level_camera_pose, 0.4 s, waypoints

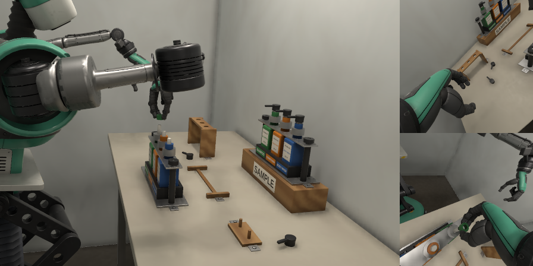R -107 284 1209, 0 100 -1, -72 0 69, 15, tips 14 31 124, 24 61 125, 6 61 125, -10 42 56, -22 42 51. L -203 256 1515, -1 100 0, -100 -1 -7, 45, tips 15 -17 124, 24 -77 125, 6 -77 125, -10 -40 66, -22 -40 59. Base. Camera 1293, 2 27 96, 100 -6 0
R473571552500600499428500569015t500500500i500500500m500500500r500500500l500500500 L449564629499600500400499493045t500500500i500500500m500500500r500500500l500500500 B500500500

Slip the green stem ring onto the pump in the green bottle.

R473575552498600499433500574000t503526490i498485495m499487495l501500501
